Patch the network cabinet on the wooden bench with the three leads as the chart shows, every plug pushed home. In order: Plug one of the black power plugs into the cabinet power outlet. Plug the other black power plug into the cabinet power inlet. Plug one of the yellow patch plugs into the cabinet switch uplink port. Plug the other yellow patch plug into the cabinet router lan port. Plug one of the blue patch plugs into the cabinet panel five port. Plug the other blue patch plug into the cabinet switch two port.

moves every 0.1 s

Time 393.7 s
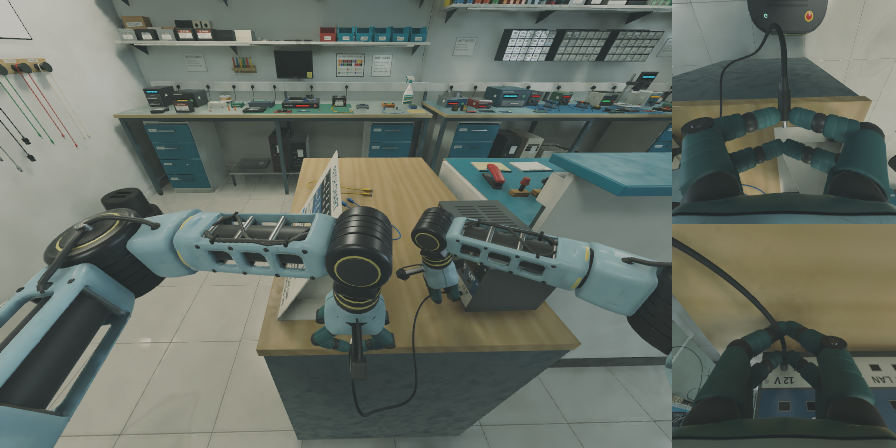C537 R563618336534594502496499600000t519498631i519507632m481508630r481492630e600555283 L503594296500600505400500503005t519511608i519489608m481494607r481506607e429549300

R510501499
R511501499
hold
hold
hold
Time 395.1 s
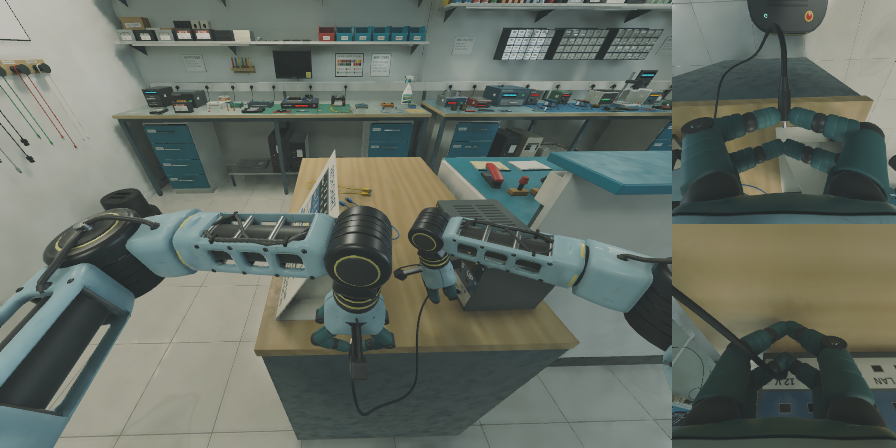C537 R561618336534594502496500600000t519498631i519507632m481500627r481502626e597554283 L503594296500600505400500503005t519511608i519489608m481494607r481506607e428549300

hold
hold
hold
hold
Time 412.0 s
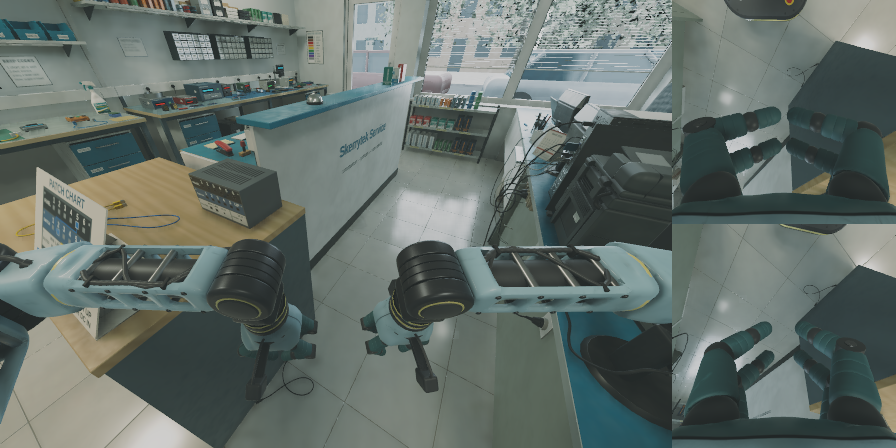C537 R521601301497598521401500486023t519480631i519519631m481519631r481481631e598549284 L473602297500599514400500502004t519510609i519490609m481490609r481510609e397552289

hold
hold
R501503504 L498504504
R502507510501499500500 L497510510501501500500
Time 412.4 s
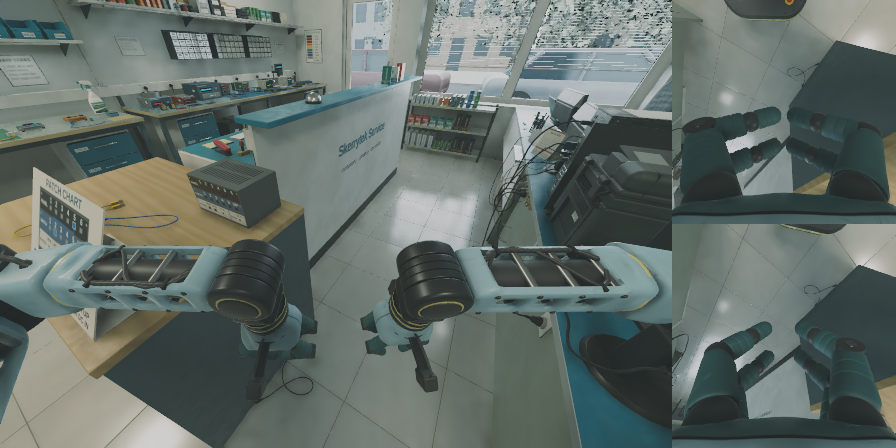C537 R521602302497598521401500486023t519480631i519519631m481519631r481481631e599549282 L473602298501599514400500502004t519510609i519490609m481490609r481510609e397552288

R505516522502499500500 L494521521502501500500
R507523533502499500500 L491531531503502500500
R509529542503499500500 L488539539504502500500
R510532546503498501500 L487543543505502500500
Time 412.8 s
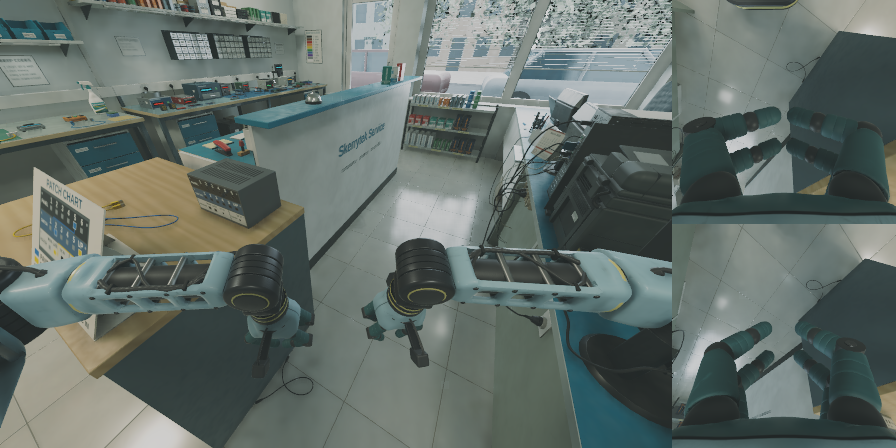C537 R523610313497597523401500484023t519480631i519519631m481519631r481481631e599552282 L471613308501599516400500504004t519510609i519490609m481490609r481510609e395557287

R511533547504498501500 L486545544505502500500
R511533547504498501500 L486545545505502500500
R511534547504498500500e494513504 L486545545505502500500
R510534548504498500500e491513506 L486544545505503499500
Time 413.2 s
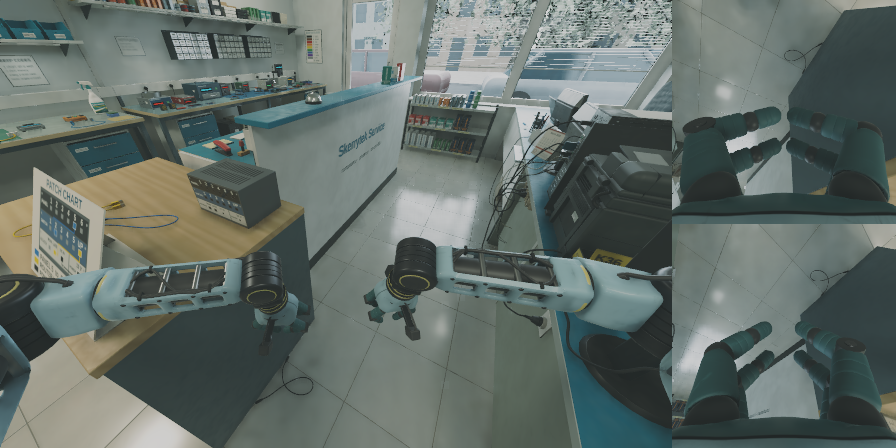C537 R527621329495597525402500482023t519480631i519519631m481519631r481481631e599558283 L466628324501598520400500507004t519510609i519490609m481490609r481510609e395563285

R510533548504498500500e488512508 L486545545505503499500
R510533548504498501500e487514508 L486545545506503499500
R511533548504498501500e486514508 L486545546506502500500
R511533548504498501500 L486544546506502500500
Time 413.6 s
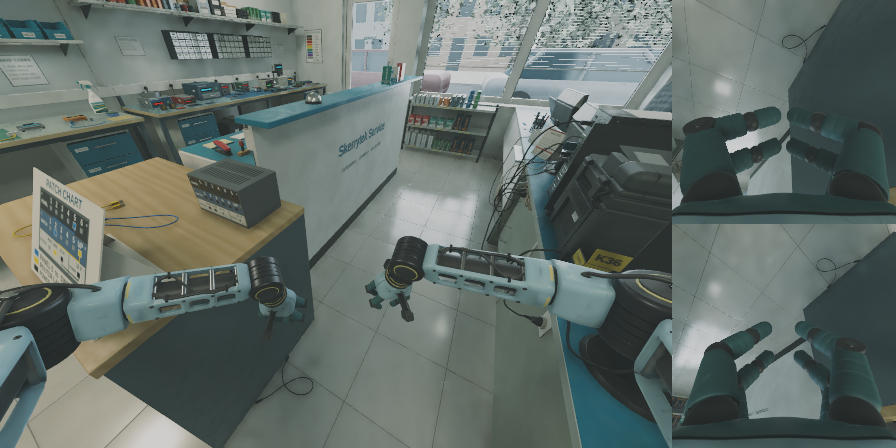C537 R530632345494596528402500480023t519480631i519519631m481519631r481481631e594562285 L462643339502597525400500510004t519510609i519490609m481490609r481510609e397568286

R511533548504498501500 L486544545505502500500
R510533547504498501500 L486544545505503499500
R510532546504498501500 L487543544505502499500
R510530544504498501500 L488540542505502499500
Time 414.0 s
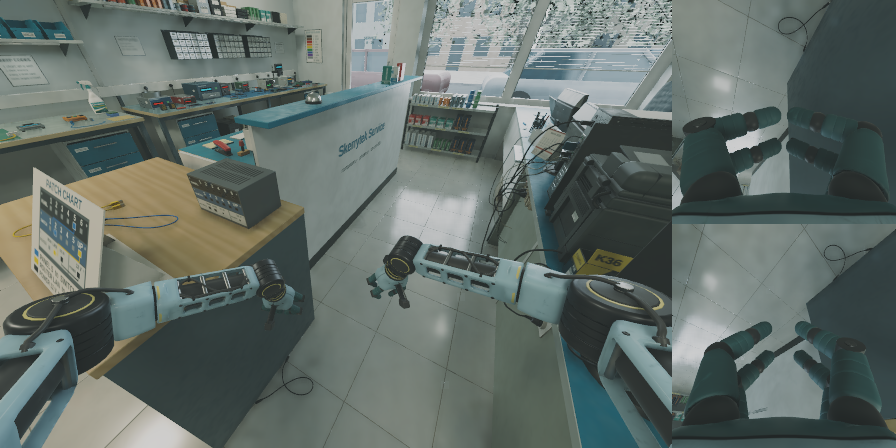C537 R533644361492595530403499477023t519480631i519519631m481519631r481481631e587568288 L458658354504596529401500512004t519510609i519490609m481490609r481510609e404575288

R508523535 L490532533505502500500
R506517525503499500500 L492522524e519510506
R503509513 L496512513
hold
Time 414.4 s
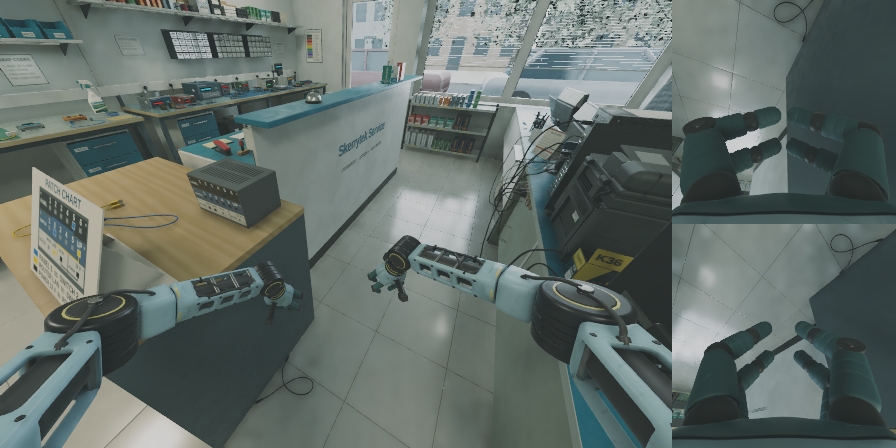C537 R535649369492594532403500476023t519480631i519519631m481519631r481481631e580572290 L455665362504595531401500514004t519510609i519490609m481490609r481510609e410579290

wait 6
R501499499
hold
hold
R500500498 L499500499
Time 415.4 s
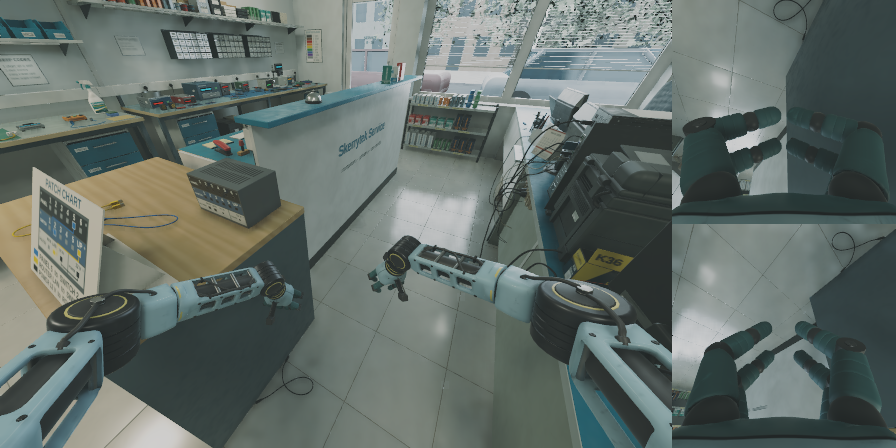C537 R535649369492594533403500476023t519480631i519519631m481519631r481481631e580572290 L455665362504595532401500514004t519510609i519490609m481490609r481510609e411579290

R500503498e498502501 L500503499e501504500
R500507498e498506501 L500507499e501509500
R500512499e498512501 L500513499e501514500
R500517499e498519501 L500517499e501519500
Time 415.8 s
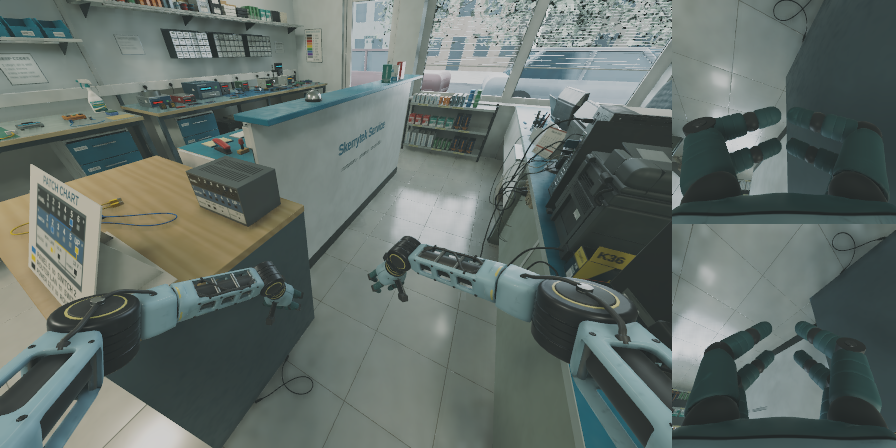C537 R535649369492594533403500476023t519480631i519519631m481519631r481481631e580571291 L455666362504595532401500514004t519510609i519490609m481490609r481510609e411578291

R500522499e498524500 L500522499e501524500
R500527499e498528500 L500527499e502528500
R500531499e497531500 L500531499e503531500
R500534499e496533500 L500534499e504532500
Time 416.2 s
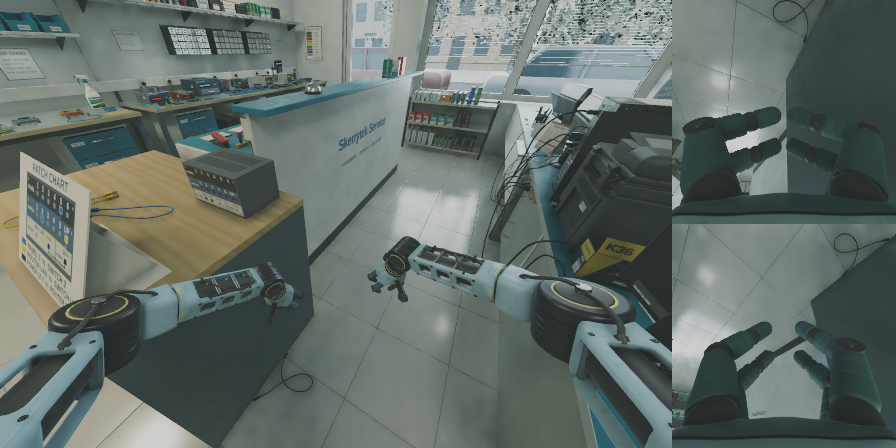C537 R535650369492594533403500476023t519480631i519519631m481519631r481481631e580571291 L455666362504595532401500514004t519510609i519490609m481490609r481510609e411578290

R500533499e496532500 L500533499e504532500
R500530499e497530500 L500530499e503530500
R500527499e498529500 L500527499e502529500
R500525499e499528500 L500525499e501527500
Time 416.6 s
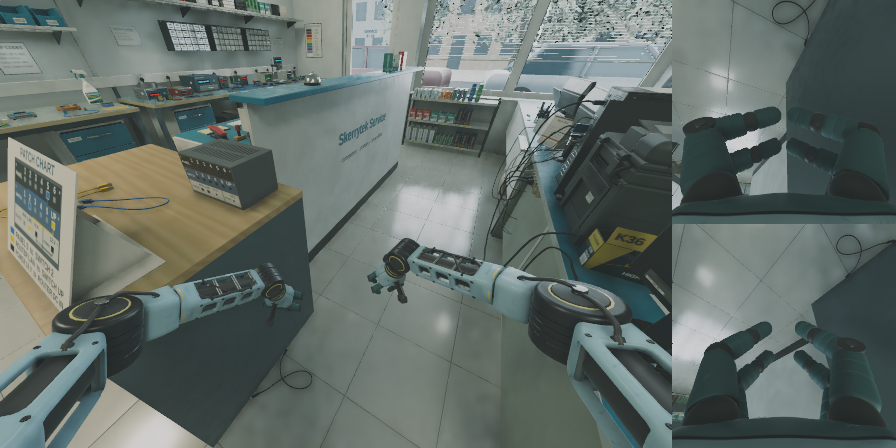C537 R535651369492594533403500476023t519480631i519519631m481519631r481481631e579571291 L455667363504595532401500514004t519510609i519490609m481490609r481510609e412579290

R500526499e499528500 L500526499e501528500
R500527499e499529500 L500527499e501528500
R500528499e498529500 L500528499e502529500
R500527499e498528500 L500527499e502528500
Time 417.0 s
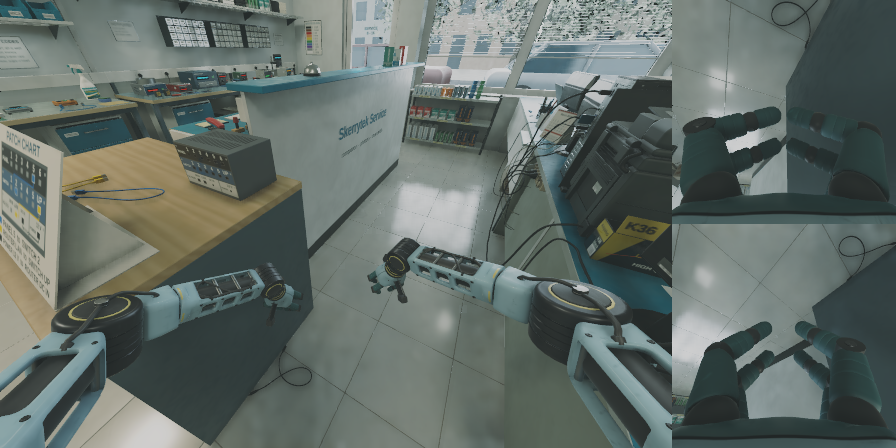C537 R535651369492594533403500476023t519480631i519519631m481519631r481481631e579571291 L455667363504595532401500514004t519510609i519490609m481490609r481510609e412578290

R500526499e498527500 L501526499e502527500
R500525499e499527500 L501525499e501527500
R500526499e499528500 L500526499e501528500
R500527499e498529500 L500527499e501529500
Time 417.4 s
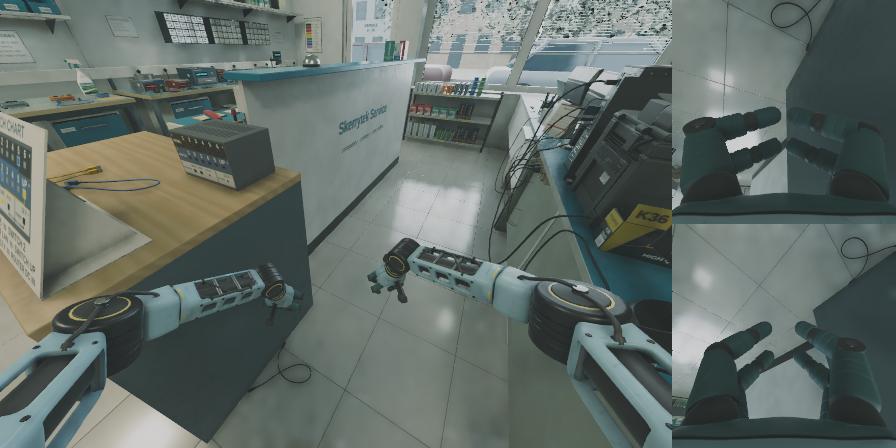C537 R535651369492594533403500476023t519480631i519519631m481519631r481481631e579571291 L455667363504595532401500514004t519510609i519490609m481490609r481510609e412578291

R500527499e499528500 L500527499e501528500
R500527499e499529500 L500527499e501529500
R500527499e499529500 L500527499e501529500
R500528499e498529500 L500528499e501529500
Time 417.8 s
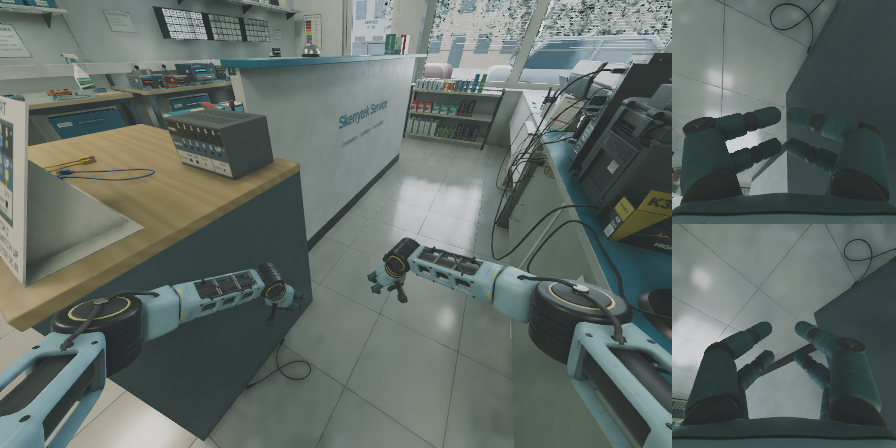C537 R535651369492594533403500476023t519480631i519519631m481519631r481481631e579571291 L455667362504595532401500514004t519510609i519490609m481490609r481510609e412578291

R500528499e498529500 L500528499e502529500
R500527499e498528500 L500527499e502528500
R500526499e499527500 L500526499e502527500
R500524499e499527500 L500525499e501526500
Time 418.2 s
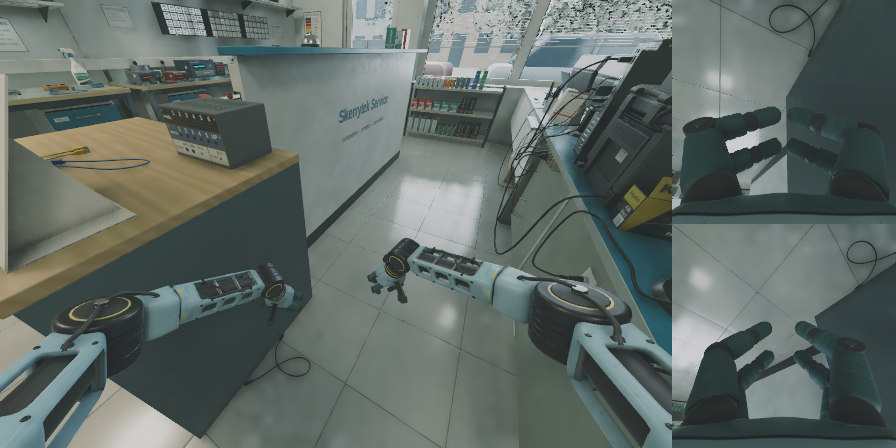C537 R535651369492594533403500476023t519480631i519519631m481519631r481481631e579571291 L455668362504595532401500514004t519510609i519490609m481490609r481510609e412579291

R500525499e499527500 L500525499e501527501
R500526500e499528500 L500526500e501528500
R500528499e498530500 L500528500e502530500
R500527499e498529500 L500527500e502529500
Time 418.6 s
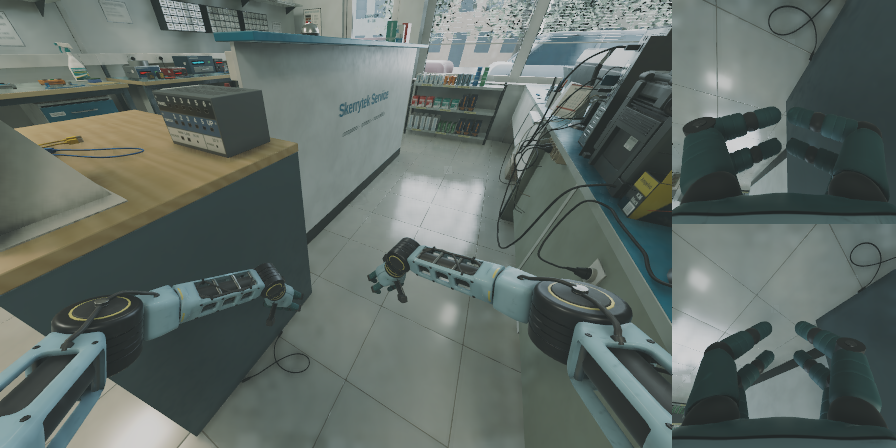C537 R535651369492594533403500476023t519480631i519519631m481519631r481481631e579571291 L455667363504595532401500514004t519510609i519490609m481490609r481510609e412578291

R500526499e499527500 L500525499e501527500
R501522499e500525500 L500522499e499525500
R500518499e501523500 L500518499e498522501
R500512500e501517500 L500513499e499517501
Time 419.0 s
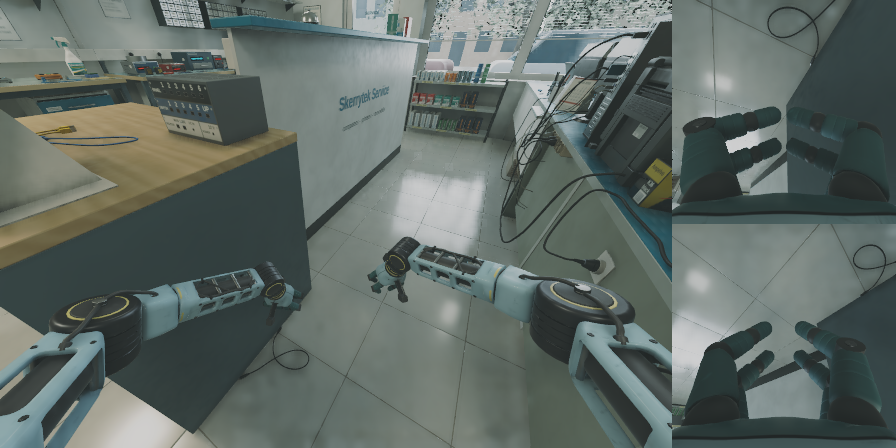C537 R535650369492594533403500476023t519480631i519519631m481519631r481481631e580571291 L455666362504595532401500514004t519510609i519490609m481490609r481510609e411578291

R500507500 L500507499
hold
hold
hold
R500501499 L500501500
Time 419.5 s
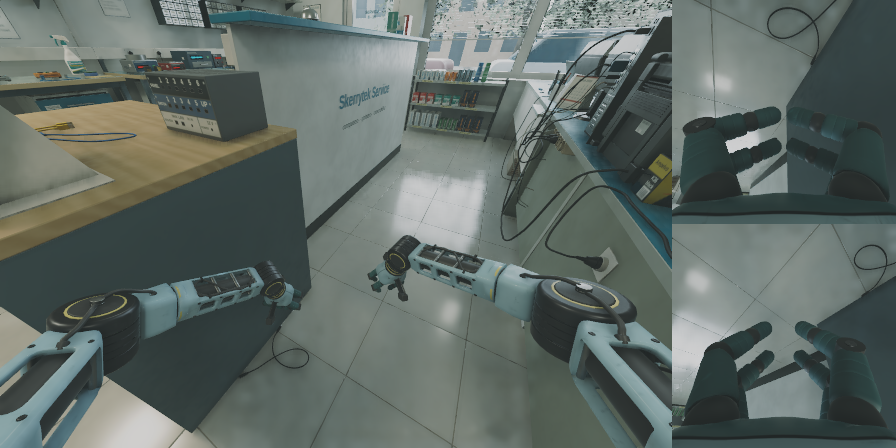C537 R535649369492594533403500476023t519480631i519519631m481519631r481481631e580572291 L455665362504595532401500514004t519510609i519490609m481490609r481510609e411579291

R500504499e499505500 L500504500e502505500
R500508499e499510500 L500508500e501510500
R500514499e499515500 L500514499e501515500
R500518499e499520500 L500518499e501520500
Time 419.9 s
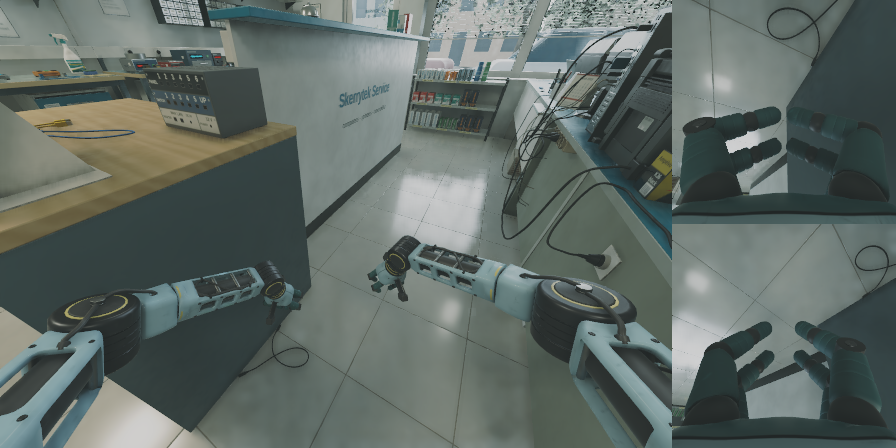C537 R535649369492594533403500476023t519480631i519519631m481519631r481481631e580571291 L455666363504595532401500514004t519510609i519490609m481490609r481510609e411578291

R500523499e499524500 L500523499e501524500
R500528499e498528500 L500528499e502528500
R500532500e497531500 L500532500e503531500
R500533500e497532500 L500533500e503532500
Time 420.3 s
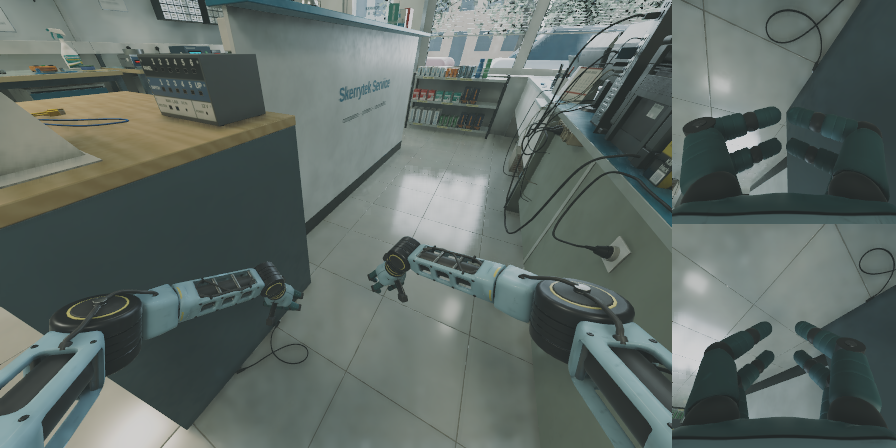C537 R535650369492594533403500476023t519480631i519519631m481519631r481481631e580571291 L455667363504595532401500514004t519510609i519490609m481490609r481510609e411578291

R500532500e498532500 L500532500e502532500
R500530499e499531500 L500530499e502531500
R500529499e499530500 L500529499e501530500
R500528499e499530500 L500528499e501530500
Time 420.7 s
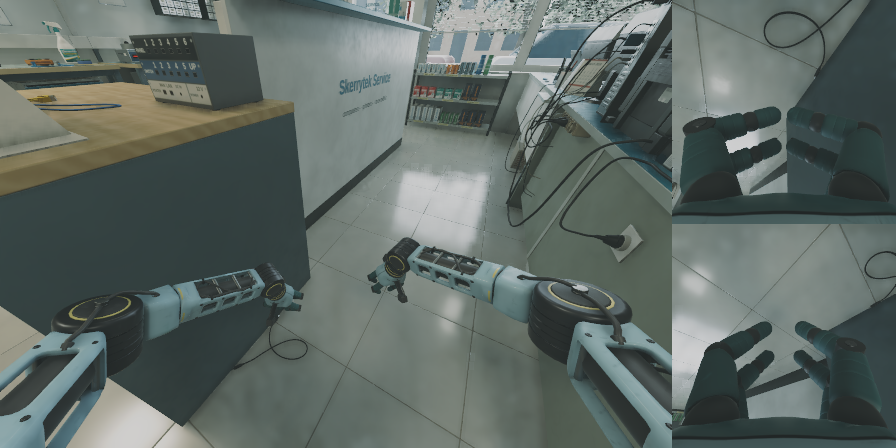C537 R535651369492594533403500476023t519480631i519519631m481519631r481481631e579571291 L455667363504595532401500514004t519510609i519490609m481490609r481510609e412578291

R500528499e499530500 L500528499e501530500
R500528499e499530500 L500528499e501530500
R500529499e499530500 L500529499e502530500
R500528500e499529500 L500528500e501529500
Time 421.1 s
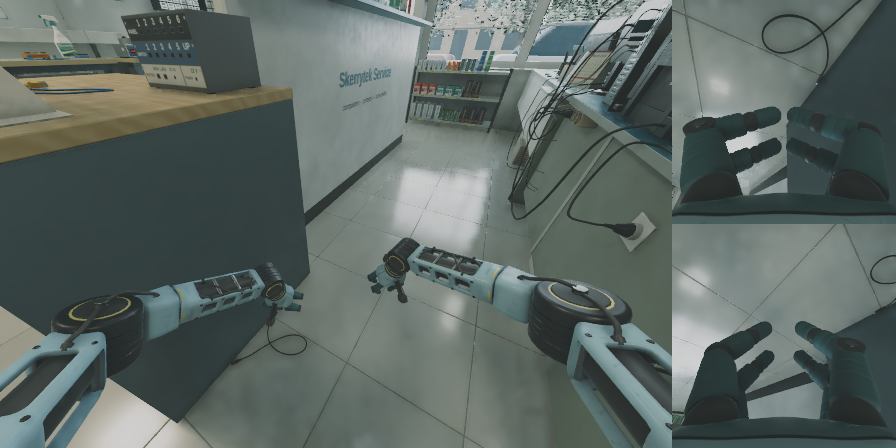C537 R535651369492594533403500476023t519480631i519519631m481519631r481481631e579571291 L455667363504595532401500514004t519510609i519490609m481490609r481510609e412578291

R500528500e499529500 L500528500e501529500
R500528500e499530500 L500528500e501530500
R500529499e499530500 L500529499e501530500
R500527499e499529500 L500527499e501529500
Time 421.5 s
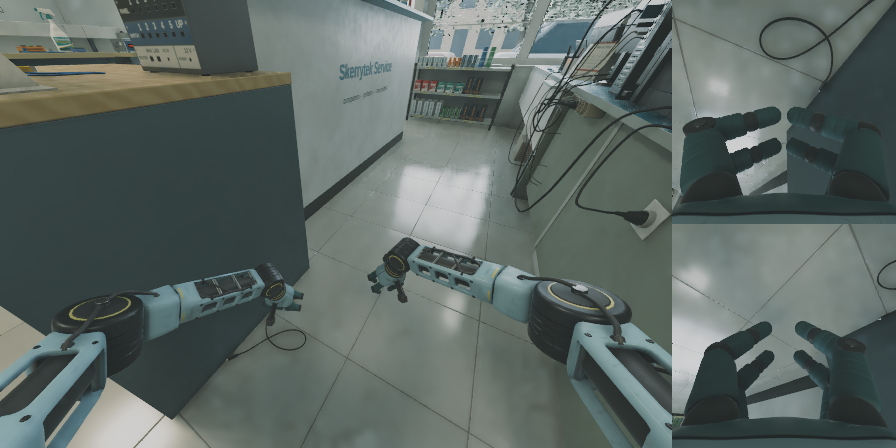C537 R535651369492594533403500476023t519480631i519519631m481519631r481481631e579571291 L455667363504595532401500514004t519510609i519490609m481490609r481510609e412578291

R500526499e499528500 L500526499e501527500
R500526500e499527500 L500526500e501527500
R500527500e499528500 L500527500e501528500
R500528500e499529500 L500528500e501529500
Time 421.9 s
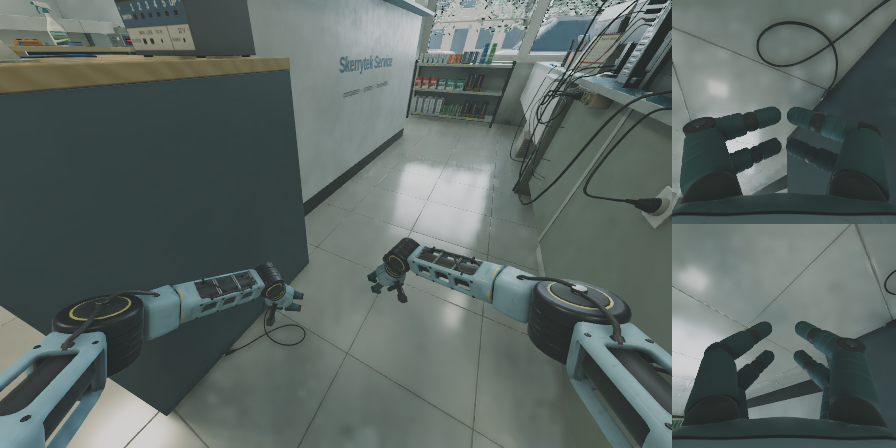C537 R535651370492594533403500476023t519480631i519519631m481519631r481481631e579571291 L455667363504595532401500514004t519510609i519490609m481490609r481510609e412578291

R500528499e499530500 L500528500e501530500
R500527499e500530500 L500528499e501529500
R500528499e499529500 L500528499e501529500
R500527500e499529500 L500527499e501529500
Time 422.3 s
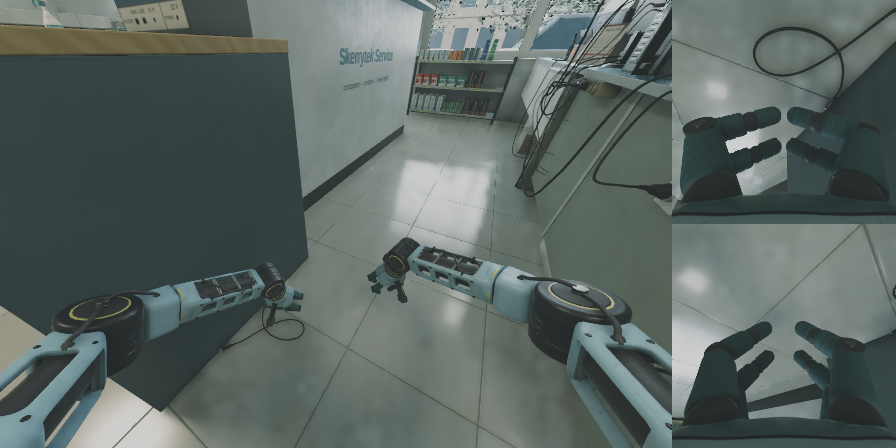C537 R535651369492594533403500476023t519480631i519519631m481519631r481481631e579571291 L455667363504595532401500514004t519510609i519490609m481490609r481510609e412578291

R500527500e499528500 L500526500e501528500
R500527500e499529500 L500527500e501529500
R500528500e499529500 L500527500e501529500
R500526500e500528500 L500527500e500529500
